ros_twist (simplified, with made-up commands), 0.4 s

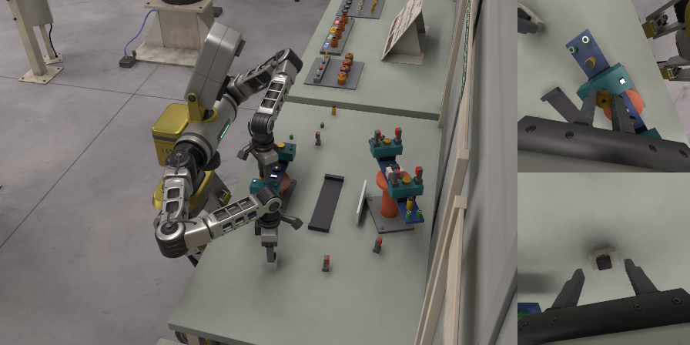R 364 -314 914, 0 0 -100, 25 -97 0, 66. L 285 -104 1022, 0 0 -100, -71 71 0, 23. Base. Camera 743 -1414 2206, -26 72 -64, 95 30 -5

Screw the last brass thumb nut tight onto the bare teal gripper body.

right_twist: {linear: {x: 0.000, y: 0.000, z: 0.000}, angular: {x: 0.00, y: 0.00, z: 0.00}}
right_gripper: {position: 0.066}
left_twist: {linear: {x: -0.001, y: -0.001, z: -0.021}, angular: {x: 0.00, y: 0.00, z: 0.00}}
left_gripper: {position: 0.000}
cmd_vel: {linear: {x: 0.000, y: 0.000}, angular: {z: 0.000}}
